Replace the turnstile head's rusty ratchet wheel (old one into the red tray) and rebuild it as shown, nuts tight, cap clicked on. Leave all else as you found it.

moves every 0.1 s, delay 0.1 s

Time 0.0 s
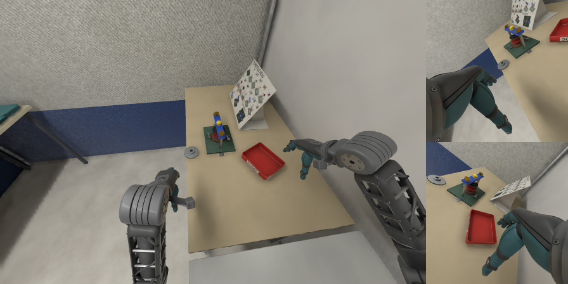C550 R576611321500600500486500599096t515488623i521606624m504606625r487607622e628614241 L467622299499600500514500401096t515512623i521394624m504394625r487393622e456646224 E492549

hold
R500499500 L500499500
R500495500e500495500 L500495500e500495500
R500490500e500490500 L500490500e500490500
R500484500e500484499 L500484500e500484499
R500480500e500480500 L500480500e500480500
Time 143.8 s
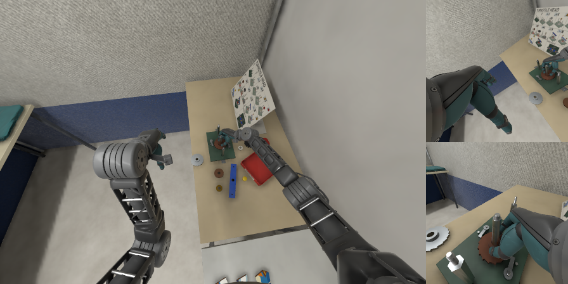C563 R514702355457588478454500589015t515524624i516562626m507544567r490540559e579632267 L454618302499600500516500401096t515512623i521394624m504394625r487393622e452644229 E491563

R500472500m500500497r500501498
R501472500
R500473500
R500473501t503520495m500501498r500501499
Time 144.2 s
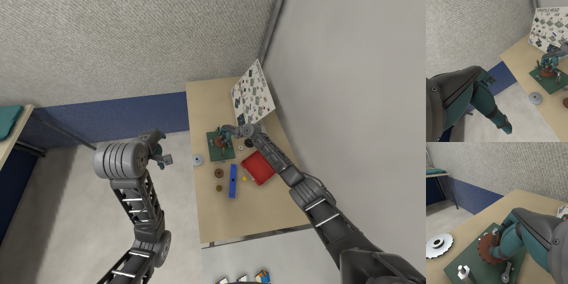C563 R514690355457588478454500589015t515524624i516563626m507544564r490541557e586631266 L454618302499600500516500401096t515512623i521394624m504394625r487393622e452644229 E491563

R500473500
R501473500
R500473500
R500472500
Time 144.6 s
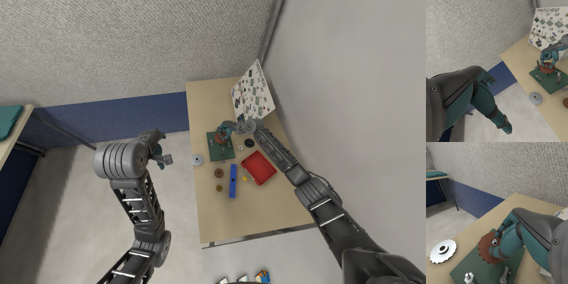C563 R514681355457588478454500589015t515524624i516563626m507545562r490542556e589630266 L454618302499600500516500401096t515512623i521394624m504394625r487393622e452644229 E491563

R502472499
R505472498500499500500
R511479494500497500500
R519490488500495500500
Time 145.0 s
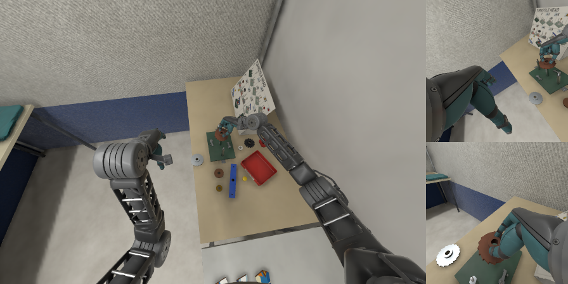C563 R514671355458588478454500589015t515524624i516563626m507545562r490542556e593628267 L454618302499600500516500401096t515512623i521394624m504394625r487393622e452644228 E491563

R529503480499492500500
R537512474499490500500
R541516472500489500500
R543518471500489500500
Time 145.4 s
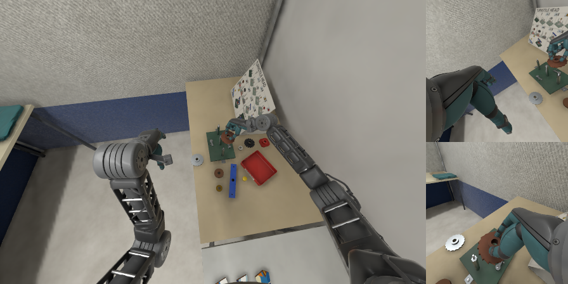C563 R525670347460588474445500584015t515524624i516563626m507545562r490542556e601627262 L454618302499600500516500401096t515512623i521394624m504394625r487393622e452644228 E491563

R543518471500489500500
R543518471499489500500
R543518471499488500500
R543518471499488500500e522492482
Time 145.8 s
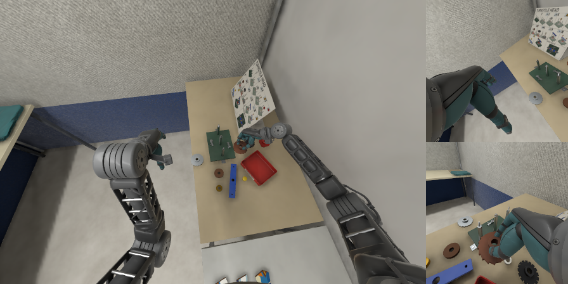C563 R542677336465588468433500574015t515524624i516563626m507545562r490542556e612627253 L454618302499600500516500401096t515512623i521394624m504394625r487393622e452644229 E491563

R543517471500489500500
R543517471500489500500
R538519473499490500500
R531522478499491500500
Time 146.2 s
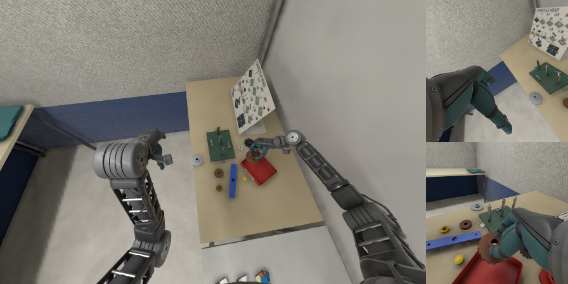C563 R562686322471588463421500562015t515524624i516563626m507545562r490542556e621623244 L454618302499600500516500401096t515512623i521394624m504394625r487393622e452644228 E491563

R521523486499494500500
R512523493500497500500
R504518497
R501510499
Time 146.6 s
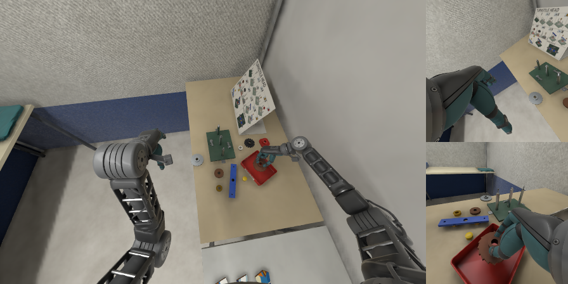C563 R569694317473588460417500556015t515524624i516563626m507545562r490542556e621624242 L454618302499600500516500401096t515512623i521394624m504394625r487393622e452644229 E491563

hold
hold
hold
R500507500
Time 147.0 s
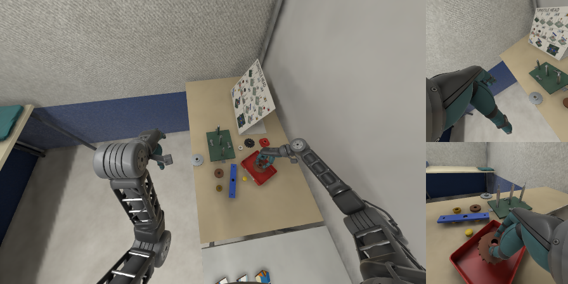C563 R569697316473588460417500556015t515524624i516563626m507545562r490542556e620625242 L454618302499600500516500401096t515512623i521394624m504394625r487393622e452644229 E491563

R500514501
R500519500t504520495r499501500
R500517501
R500511501
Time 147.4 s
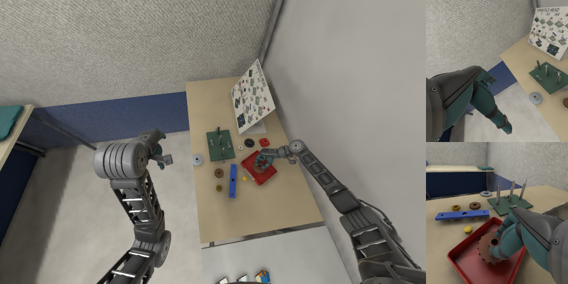C563 R569702316473588460417500556015t516524624i516563626m507545562r490543556e617628244 L454618302499600500516500401096t515512623i521394624m504394625r487393622e452644229 E491563

R500504501
hold
hold
hold
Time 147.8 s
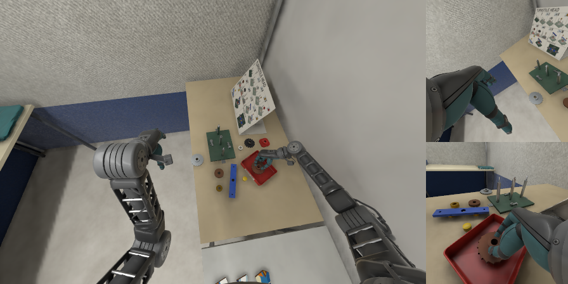C563 R569705316473588460417500556015t517524624i515562626m507545562r489543556e616628244 L454618302499600500516500401096t515512623i521394624m504394625r487393622e452644228 E491563

R500500500
R500502501
R500503501
R500504501
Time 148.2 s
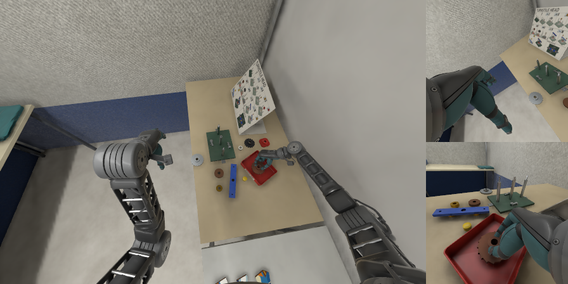C563 R569705316473588460417500556015t517524624i515562626m507545562r489543556e616628244 L454618302499600500516500401096t515512623i521394624m504394625r487393622e452644228 E491563

R501504500t501520495
R501504500
R500504500
R500499500
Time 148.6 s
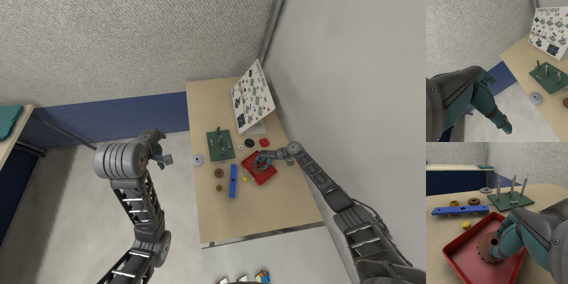C563 R569707317473588460417500556015t517523624i516562626m507545562r489543556e615629244 L454618302499600500516500401096t515512623i521394624m504394625r487393622e452644228 E491563

hold
hold
hold
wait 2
R500500500t501513497i502488496
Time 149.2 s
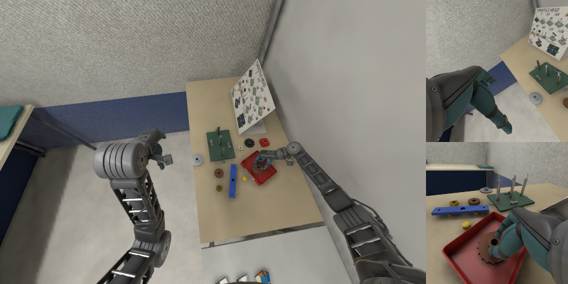C563 R569706317473588460417500556017t516522625i516563626m507545562r489543556e615629244 L454618302499600500516500401096t515512623i521394624m504394625r487393622e452644228 E491563

Rt500502500i500498500
Rt500498500i500502500
Rt500496500i500504500
Rt500493499i500511499m500500502r500499502
Rt500491499i500513499m500499506r500499505
Rt499497500i499510500m499500507
Rt499502500i499504500m499500506r501499505
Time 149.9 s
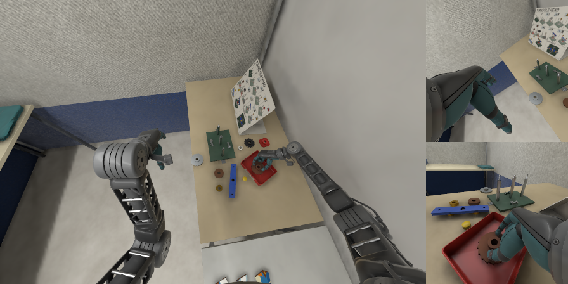C563 R569707317473588460417500556030t516514624i516574625m507544566r489542559e615629244 L454618302499600500516500401096t515512623i521394624m504394625r487393622e452644228 E491563

R500496500m500500506r501499505
R500486500i500499500
R500473500m500499504r500499503
R501459500r500499502
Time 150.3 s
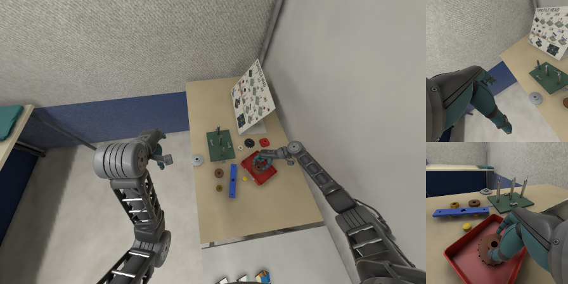C563 R569703317473588460417500556028t515518624i515576625m507544573r490541564e616628244 L454618302499600500516500401096t515512623i521394624m504394625r487393622e452644228 E491563

R499451500
R495452500500501500500
R486460501499503500500
R473472503499506501500
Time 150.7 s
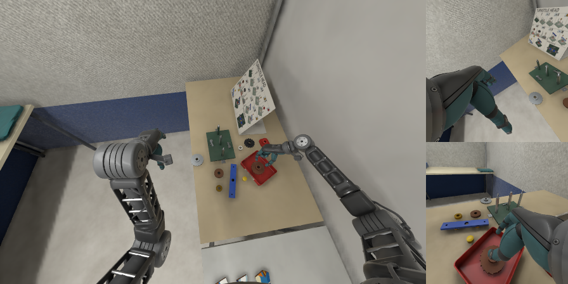C563 R568685317473588461418500557027t515518624i515576625m506544574r490540566e624622241 L454618302499600500516500401096t515512623i521394624m504394625r487393622e452644228 E491563

R461482505500509501500
R451489506500512500500
R445492507500513500500
R443493508500514501500
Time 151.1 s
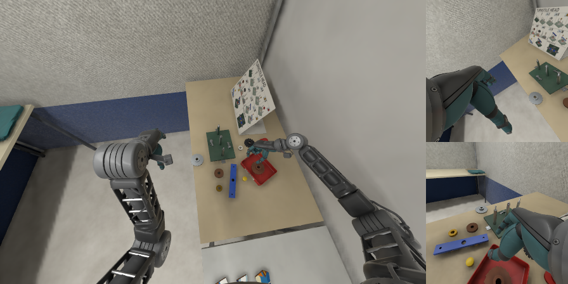C563 R552678319469588464426501567027t515518624i515576625m506544574r490540566e624623241 L454619302499600500516500401096t515512623i521394624m504394625r487393622e452644228 E491563

R443493508501514501500
R444493507501514500500
R444493507500514500500
R444493507500514500500
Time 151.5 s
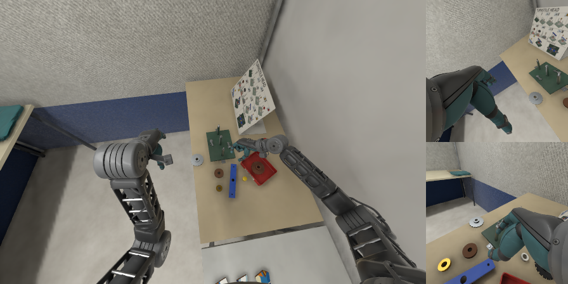C563 R529675322462588471440500580027t515518624i515576625m506544574r490540566e616628244 L454618302499600500516500401096t515512623i521394624m504394625r487393622e452644228 E491563

R444493507500514500500
R443492507501514500500
R443493508501514500500
R444496508501514500500
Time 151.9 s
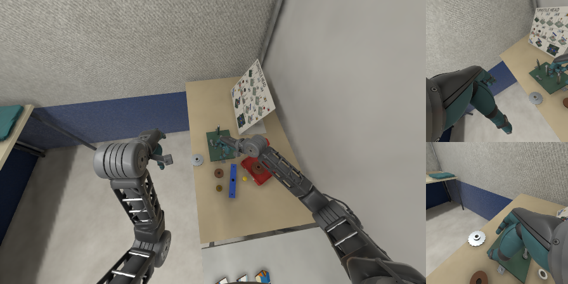C563 R506672325457588479456500590027t515518624i515576625m506544574r490540566e602635248 L454618302499600500516500401096t515512623i521394624m504394625r487393622e452644228 E491563

R447502507500513500500
R452513506500512500500
R461527505500510500500
R472541503501507500500
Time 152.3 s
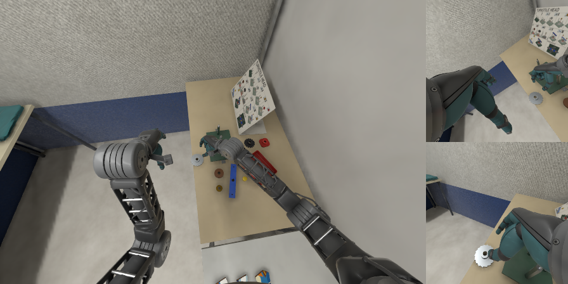C563 R486675328454588486472501596027t515518624i515576625m506544574r490540566e583642250 L454618302499600500516500401096t515512623i521394624m504394625r487393622e452644228 E491563

R483551502501504500500e486502501
R493556501e495499504
R500552501e495499503
R501541500
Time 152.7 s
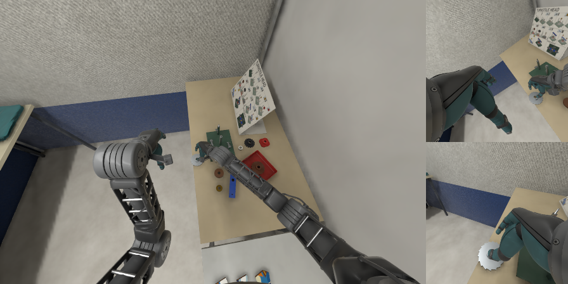C563 R479695329454588489477500597027t515518624i515576625m506544574r490540566e575643250 L455618303499600500516500401096t515512623i521394624m504394625r487393622e452644229 E491563

R501528499
R502514500
hold
R500500500
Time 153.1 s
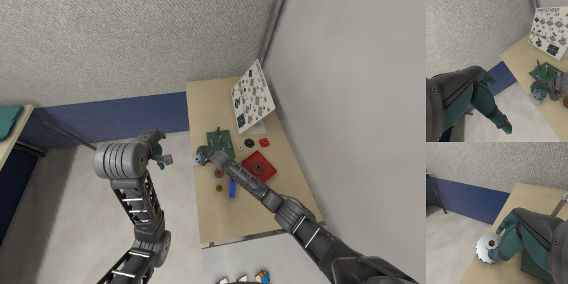C563 R480705329454588489477500597027t515518624i515576625m506544574r490540566e572643249 L454618302499600500516500401096t515512623i521394624m504394625r487393622e452644228 E491563

hold
hold
R498501500500496500500
R496503500500490500500
R496505501500490500500
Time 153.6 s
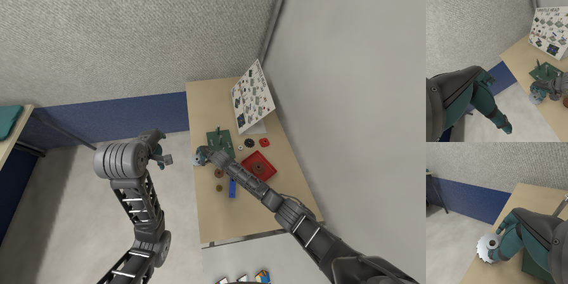C563 R479705329454588487474500596027t515518624i515576625m506544574r490540566e572643250 L454619302499600500516500401096t515512623i521394624m504394625r487393622e452644228 E491563

R498505501
R497505498
R496505498
R498504500
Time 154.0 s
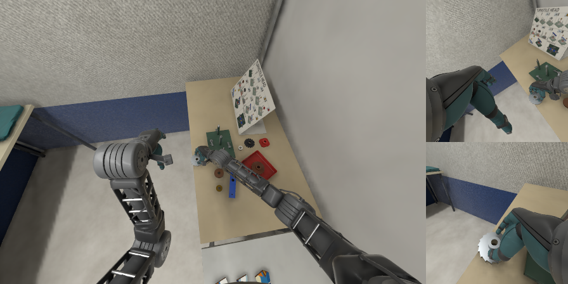C563 R478707328455588484467500594027t515518624i515576625m506544574r490540566e572641254 L454619302499600500516500401096t515512623i521394624m504394625r487393622e452644228 E491563

R500504501
R500504500
R500505499
R500500500
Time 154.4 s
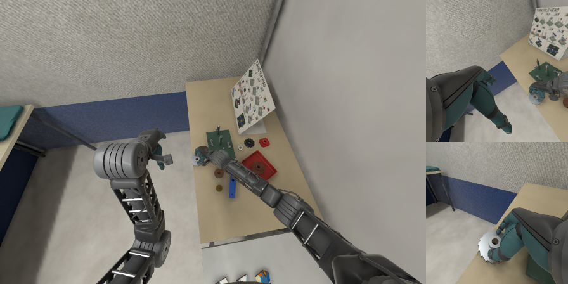C563 R477708329455588484467500594027t515517624i515576625m506544574r490540566e571641254 L454618302499600500516500401096t515512623i521394624m504394625r487393622e452644228 E491563

R500500499
hold
hold
hold
hold
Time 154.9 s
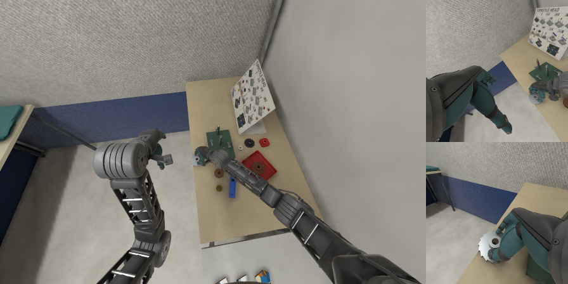C563 R477708328455588484467500594027t515518624i515576625m506544574r490540566e571641254 L454618302499600500516500401096t515512623i521394624m504394625r487393622e452644228 E491563

hold
R500499500t500500501
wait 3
Rt500506499i500495500
Rt500507499
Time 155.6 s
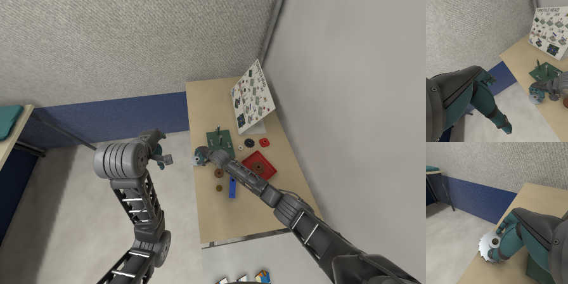C563 R477708328455588484467500594027t515518625i515576625m506544574r490540566e571641254 L454618302499600500516500401096t515512623i521394624m504394625r487393622e452644228 E491563

hold
Rt500504500i500495500
Rt500498500i500495500
Rt500498500
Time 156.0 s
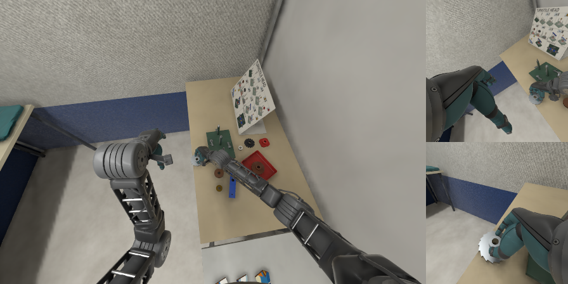C563 R477708328455588484467500594018t515524624i515570625m506543574r490540566e571641254 L454618302499600500516500401096t515512623i521394624m504394625r487393622e452644228 E491563

Ri500495500
Ri500495500
Ri500495500
Rt500503500i500497499
Rt501509498i501492497m500500498r500500498
Rt501517497i502485495m500500497r500500497
